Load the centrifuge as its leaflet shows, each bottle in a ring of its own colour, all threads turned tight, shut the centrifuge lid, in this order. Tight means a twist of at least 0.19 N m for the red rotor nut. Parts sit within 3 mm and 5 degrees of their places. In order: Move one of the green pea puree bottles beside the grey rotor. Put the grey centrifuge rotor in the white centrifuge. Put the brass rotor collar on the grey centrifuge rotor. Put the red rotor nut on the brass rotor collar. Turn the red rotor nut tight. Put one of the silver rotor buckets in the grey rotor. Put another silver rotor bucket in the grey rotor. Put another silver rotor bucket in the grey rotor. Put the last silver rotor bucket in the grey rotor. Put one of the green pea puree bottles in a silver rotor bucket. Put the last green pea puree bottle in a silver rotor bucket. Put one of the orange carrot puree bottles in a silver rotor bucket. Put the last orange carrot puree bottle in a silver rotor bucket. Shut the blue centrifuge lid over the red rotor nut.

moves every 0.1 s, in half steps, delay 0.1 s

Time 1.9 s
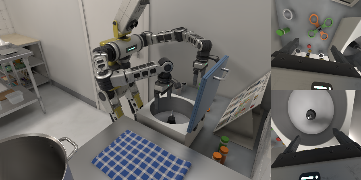C530 R533634444500600500437500422110e463593437 L593626490500600500437500422110e578571560

hold
R494492502
R485480503
R470470505500498500500
R458468509e463476491
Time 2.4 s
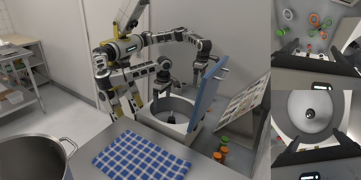C530 R531631445500600500437500422110e462592436 L593626490500600500437500422110e578571560

R458470509500498500500e463472491
R467478508e471482496
R482488505e484492498
R494496502
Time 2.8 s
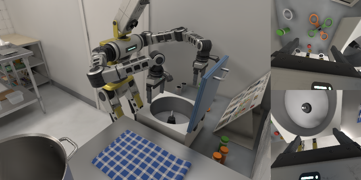C530 R524626446501600500439500421110e454588435 L593626490500600500437500422110e578571560

hold
hold
hold
B505500494
B517500481
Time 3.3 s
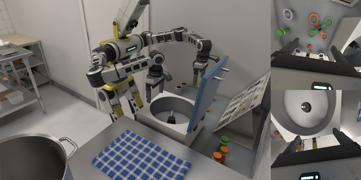C530 R523625447500600500439500421110e453587435 L593626490500600500437500422110e578571560

R501502497 L501502497 B528499469
R501504494 B530499467
B520500478
B507500490
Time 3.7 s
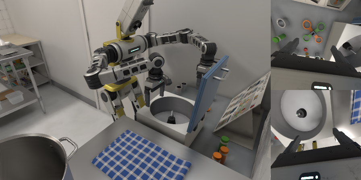C530 R521625436500600500433500426110e451587430 L595626474500600500432500427110e585571546

B499500492
R500498503 B498500484
B499500473
R499500498 B500500464
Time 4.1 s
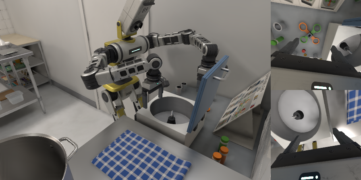C530 R518625434500600500430500429110e448587430 L593626469500600500429500430110e586571541

L499500499 B500500456
B500500449
L499500499 B500500442
B500500436
